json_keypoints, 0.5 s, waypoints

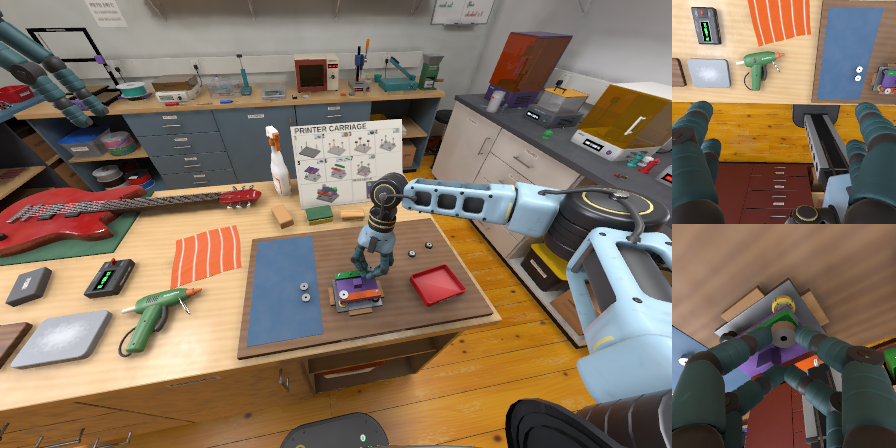R 435 -153 954, -24 16 -96, -58 -81 0, 15, tips 18 -15 130, 19 15 131, -19 6 128, -19 -6 128. L 476 304 1351, 0 0 -100, 0 -100 0, 112, tips 19 66 131, 19 -66 131, -19 -66 131, -19 66 131. Base. Head -10 45. Camera 134 -14 1448, 69 -12 -71, -17 -98 0
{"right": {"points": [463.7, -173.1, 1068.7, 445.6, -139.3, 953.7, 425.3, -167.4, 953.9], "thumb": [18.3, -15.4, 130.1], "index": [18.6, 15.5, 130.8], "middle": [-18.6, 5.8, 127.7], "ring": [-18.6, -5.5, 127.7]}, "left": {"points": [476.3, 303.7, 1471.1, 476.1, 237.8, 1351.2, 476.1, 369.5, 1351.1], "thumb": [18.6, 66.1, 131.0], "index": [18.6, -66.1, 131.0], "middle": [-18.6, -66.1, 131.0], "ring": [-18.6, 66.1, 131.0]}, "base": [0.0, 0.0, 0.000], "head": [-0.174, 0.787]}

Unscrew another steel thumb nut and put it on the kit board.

{"right": {"points": [464.0, -150.8, 1069.1, 430.0, -164.2, 954.4, 442.0, -180.2, 954.5], "thumb": [18.3, -3.3, 125.0], "index": [18.6, -5.3, 121.8], "middle": [-18.6, -5.0, 122.5], "ring": [-18.6, 5.1, 122.5]}, "left": {"points": [476.2, 303.7, 1471.1, 476.1, 237.7, 1351.2, 476.1, 369.4, 1351.0]}}
